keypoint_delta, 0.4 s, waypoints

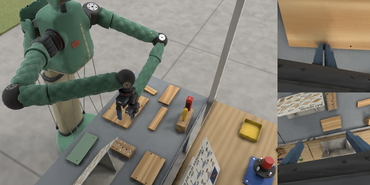R -44 1032 906, 0 100 0, 49 0 87, 110. L -19 1569 1306, 0 100 0, 64 0 77, 6. Base. Camera 1612, 1 71 71, 100 -2 0

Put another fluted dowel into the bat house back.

R499500500519499534481500466 L499499501514500516486500483 B500500500
